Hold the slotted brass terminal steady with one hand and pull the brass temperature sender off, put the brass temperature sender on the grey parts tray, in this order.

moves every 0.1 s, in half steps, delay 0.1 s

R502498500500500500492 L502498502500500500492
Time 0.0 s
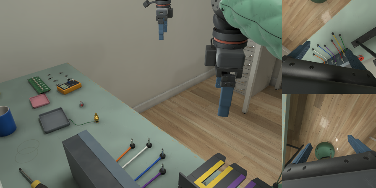C531 R519589524500600500524500597110e627548589 L538576361500600500476500403110e580540243

R497500492500500502500 L493500507500490500500
R489504482501498506484 L477502518500476500484
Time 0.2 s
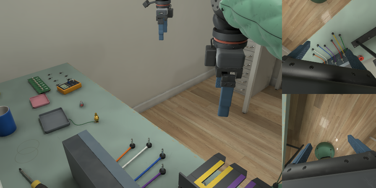C531 R519589524500600500524500597102e626549589 L537577361500600500479500402110e579540244

R478508465502498512500 L457508532500460500500
R469514449503496516491 L439512545500446500475
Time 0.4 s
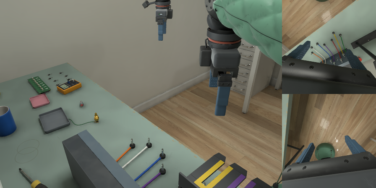C531 R516590520496600501523500597094e624549588 L533578364500600500492500400094e575540247

R460520436505496517500 L425516556500438500500e432490563
R455522429505496517492 L414518564500436502492e427488572
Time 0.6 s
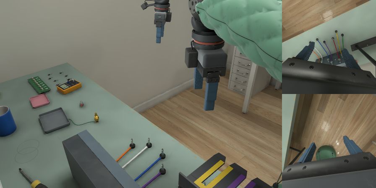C531 R512592514490599502522500598085e620550586 L524580370501600500515500401085e569539253

R452520423503496518500 L408518567500434502500e427490578
R454520423503496518492 L408518567500434502492e428492584
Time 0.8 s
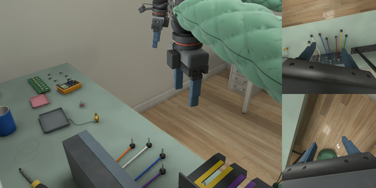C531 R507595506484599504520500598077e614551582 L515582377501600500538500407077e562537260

R454520423504496520500 L409518569500434502500e430496586
R453520421504496520492 L407518569500434502492e433498589
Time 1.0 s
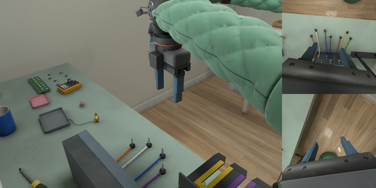C531 R501597498478597505519499598069e609552578 L505584384501600500559499419069e555536268

R454520423501496518500 L406518567500434502500e437498590
R453522421501494518491 L406518567500434502491
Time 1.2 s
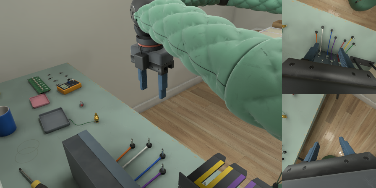C531 R498599491473596505518499598061e606552576 L497586389501600500572499431061e552536272

R452520423503494518500 L407518569500434502500
R452520423503496518492 L407518569500434502492
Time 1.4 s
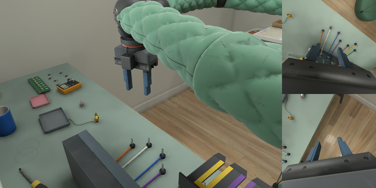C531 R491602481466594506515500599052e598554569 L484589398501600500589499455052e543536286

R452520423502496520500 L407518569500434502500e448504607
R454520423502496520492 L408518567500436502492
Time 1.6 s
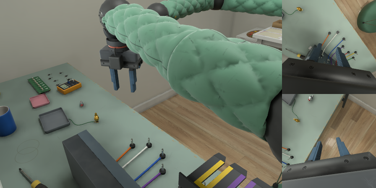C531 R487604475461592506515500599044e595555567 L477591403501600500596499472044e541536290

R454522423501496518500 L407518569501434504500
R452522425501496518500 L408520567498436502500
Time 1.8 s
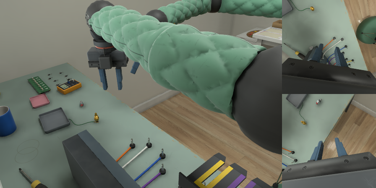C531 R482607466455589506513500599036e590557561 L466593410501600500600499496036e536536301

R451524428503496518500 L410524567500436502500
R449528428504496520500 L411530569500434502500
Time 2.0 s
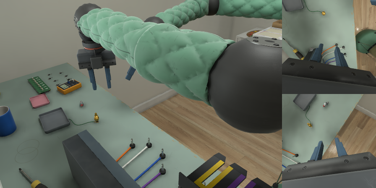C531 R475610457448585506511500599036e582560552 L454597419501600500597499525036e530538317

R449534432502494520500 L418544563501434504500
R448538436501494518500 L426560564499434504500
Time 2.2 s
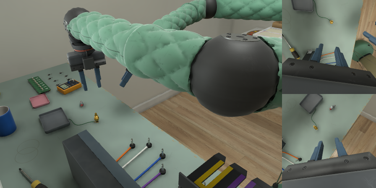C531 R469614449443582506509500600036e578562547 L445601426501600500588499547036e528540328

R445542445501496518500 L440578553498434502500
R442548449502496520500 L457594544500434502500
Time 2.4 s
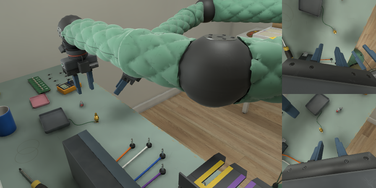C531 R463619443438578505508500600036e574566540 L438610432501600500574499567036e526545339

R447550463502496520500 L477596529500436502500e494560578
R454548472501496518500 L493590519500434502500
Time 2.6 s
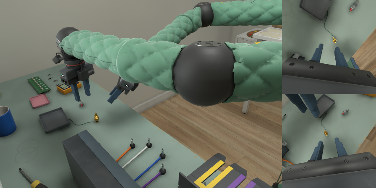C531 R457625438432574505506500600036e571570535 L435621435501600500557499582036e525550345

R465538484499496518500 L502572510498434502500
R472530493499496518500 L509556505498434502500
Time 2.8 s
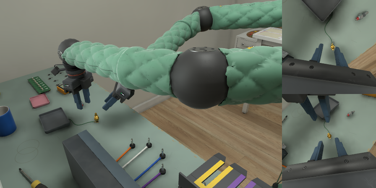C531 R454628436429571504505500600036e571572534 L435627436501600500541499591036e525552346

R480522502501496516500 L509538503500444502500
R488514502502496512500 L508524501500458502500
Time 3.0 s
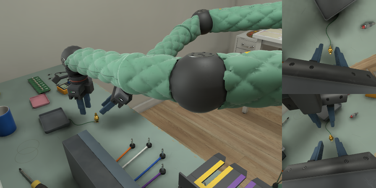C531 R451631436425566503504500600036e571575532 L435633436501600500518500598036e525555347

R494504501499498508500 L504510501500476502500
L504500499500490500500
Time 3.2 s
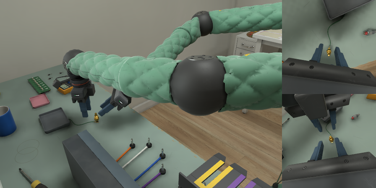C531 R449633436422563502503500600036e571577532 L436635437500600500505500600036e525556347

hold
L502496502
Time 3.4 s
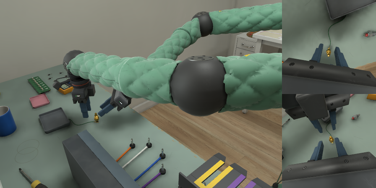C531 R449633436422562502503500600036e571578532 L436636436500600500503500600036e525556347

hold
hold
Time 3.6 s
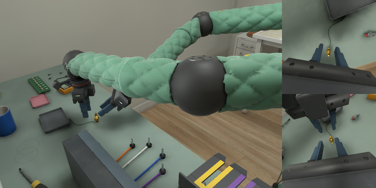C531 R449633436422562502503500600036e571578532 L436636437500600500503500600036e525556347

hold
L504496499
R504494501 L506494499
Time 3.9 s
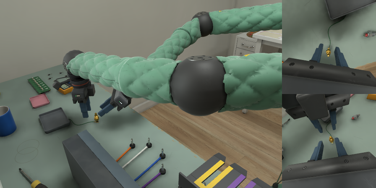C531 R449633436422562502503500600036e571578532 L436636437500600500503500600036e525556347

L506492501
hold
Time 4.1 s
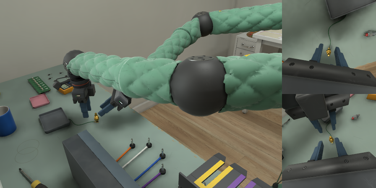C531 R449633436422562502503500600036e571578532 L436635436500600500503500600036e525556347

hold
hold
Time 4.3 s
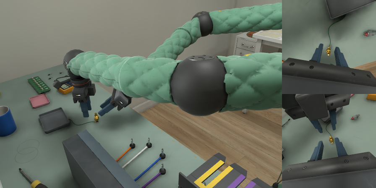C531 R449633436422562502503500600036e571578532 L436635437500600500503500600036e525556347

R502502502500500500492 L504502501500500500477
R501508504500502500500 L507506503
R499514504 L509514506500502500500
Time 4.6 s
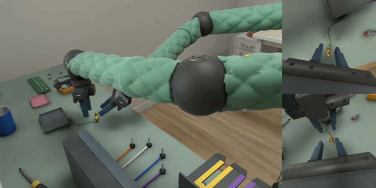C531 R449633436422562502503500600028e571578532 L436636437500600500503500600036e525557347

R497518505500502500500 L511518506
R493522505 L511524504500504502500
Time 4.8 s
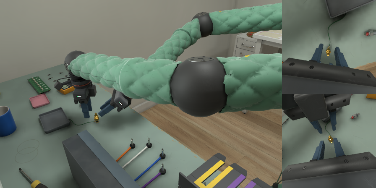C531 R449635436422562503504500600028e571579532 L437637437500600500504500600036e525557347

R491522504500502502500 L509526503
R488522502500504502500 L509530503500502500500
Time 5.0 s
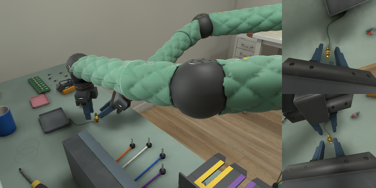C531 R448638437422562503504500600028e571581531 L438641438500600500505500600026e525559347

R486522502 L507528503500502500500
R489518504500502500500 L504522501
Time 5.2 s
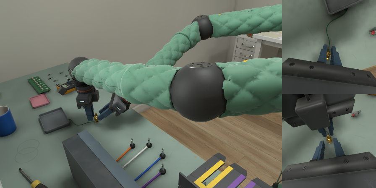C531 R446640437422562504505500600028e570582530 L438643438500600500505500600013e525560347

R491510506502502500500 L504514499498502500500
R494504501 L504508499
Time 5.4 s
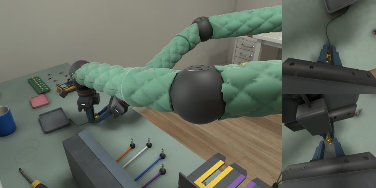C531 R445643438422562505506500600028e570583528 L438647438500600500506500600013e525562347

R498500500500502500500 L504504501500502500500
R500500502
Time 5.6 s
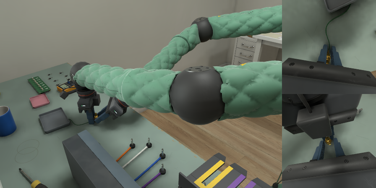C531 R444643438422562506507499600028e570583528 L439648438500600500507500600013e525562348

hold
hold
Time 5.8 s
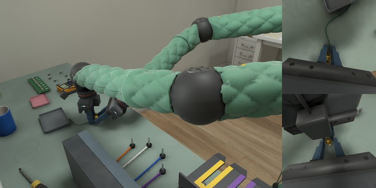C531 R444644438422562506507500600028e570584527 L439648438500600500507500600013e525563348

R502496500 L504500499500500500487
hold
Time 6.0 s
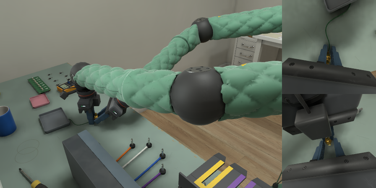C531 R444644438422562506507500600028e570584527 L439648438500600500507500600013e525563348

hold
hold
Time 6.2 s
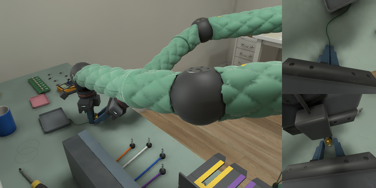C531 R444644438422562506507500600028e569584527 L439648438500600500507500600002e525563347

R502496502500500500472
hold
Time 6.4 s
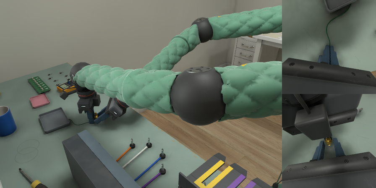C531 R444644438422562506507499600022e569584527 L439648438500600500507500600001e525563347

hold
hold
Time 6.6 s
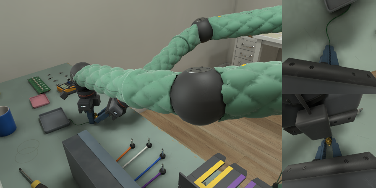C531 R444644438422562506507500600018e569583527 L439648438500600500507500600002e525563347

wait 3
R506498501
R508498501
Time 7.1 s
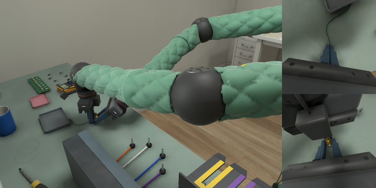C531 R444644438422562506507500600018e570584527 L439648438500600500507500600002e525563347

R508496501
R508496501
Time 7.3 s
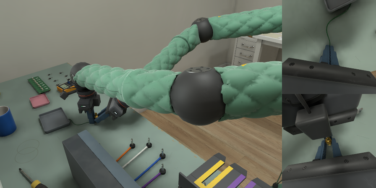C531 R444644438422562506508500600018e570584527 L439648438500600500507500600002e525563347

R510496500
hold
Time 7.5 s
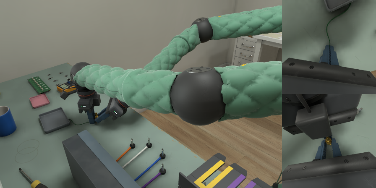C531 R444644438422562506508500600018e570584528 L439648438500600500507500600002e525563347

R508496501
hold
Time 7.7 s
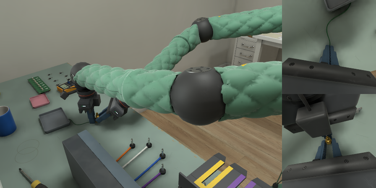C531 R445644438422562506507500600018e570584528 L439648438500600500507500600001e525563347

R506496501
R508496501
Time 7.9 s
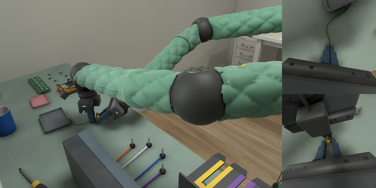C531 R445644438422562506507500600018e570584528 L439648438500600500507500600002e525563347

R510496500
R510498500
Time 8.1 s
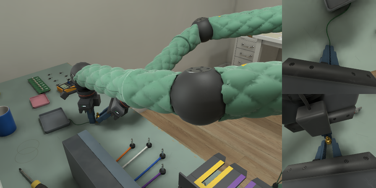C531 R446644438422562506507499600018e570584528 L439648438500600500507500600001e525563348

R512498500
R512496500
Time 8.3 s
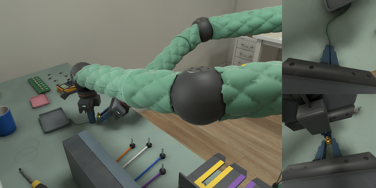C531 R447644438422562506507499600018e570584529 L439648438500600500507500600002e525563348

R512494500
R512492500
